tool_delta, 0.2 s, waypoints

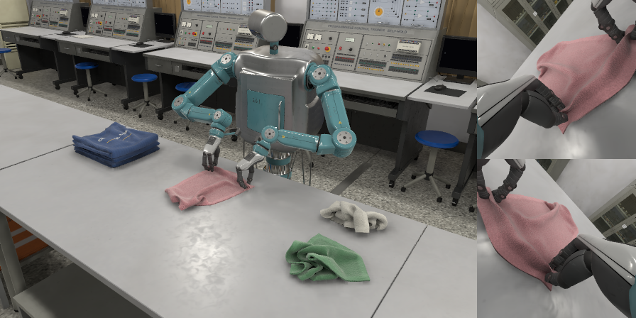R -120 781 1583, -1 100 -2, -54 -3 -84, 8, tips 15 29 125, 21 51 126, 4 54 126. L 22 780 1437, -2 100 -2, 83 3 55, 7, tips 15 -31 125, 22 -52 126, 4 -54 127. Base. Camera 1598, 0 42 91, 100 0 0

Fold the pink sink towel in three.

R500500505500500499492t500502500i500496499m500494500 L499502506500500500493t502477493i498513495m501507496 B500500500
